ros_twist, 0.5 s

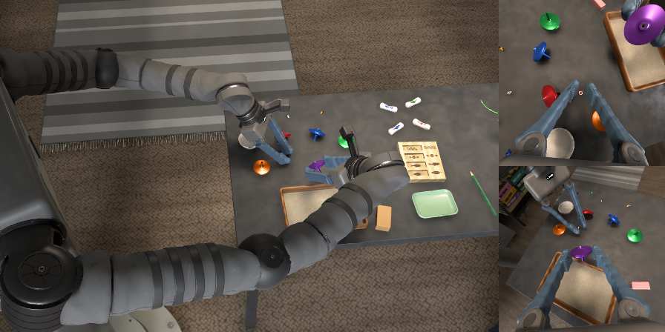R 683 -89 97, -11 67 -73, 99 15 -1, 43. L 660 31 18, 41 -40 -82, -69 -72 1, 15. Camera 154 -674 1235, 28 49 -83, 88 -48 1

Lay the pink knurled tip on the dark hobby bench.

right_twist: {linear: {x: -0.014, y: 0.079, z: -0.085}, angular: {x: 0.00, y: 0.00, z: -0.01}}
right_gripper: {position: 0.034}
left_twist: {linear: {x: -0.022, y: 0.020, z: 0.054}, angular: {x: 0.00, y: 0.00, z: 0.00}}
left_gripper: {position: 0.015}
